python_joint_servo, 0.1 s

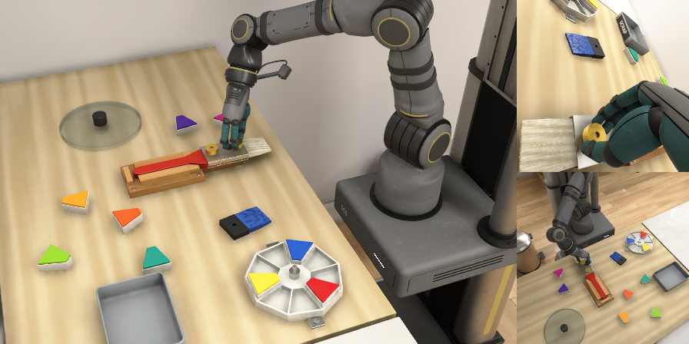R joints -19 11 -66 112 48 74 -112, 379 -152 49, -1 -1 -100, 68 73 -1, 18, tips 13 23 104, 17 54 105, 3 54 105. Torso joints 348. Base. Camera 716 878 843, -27 -73 -63, -94 35 0
arm.servo_j([-0.337, 0.187, -1.158, 1.952, 0.844, 1.291, -1.963])
arm.gripper.move(0.018)
arm.move_thumb(0.013, 0.023, 0.104)
arm.move_index(0.017, 0.054, 0.105)
arm.move_middle(0.003, 0.054, 0.105)
torso.move(0.348)
base.move(0.000, 0.000, 0.000)

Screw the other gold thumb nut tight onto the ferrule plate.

arm.servo_j([-0.352, -0.237, -0.976, 2.189, 0.451, 0.723, -1.192])
arm.gripper.move(0.003)
arm.move_thumb(0.015, 0.038, 0.100)
arm.move_index(0.017, 0.044, 0.102)
arm.move_middle(0.003, 0.049, 0.104)
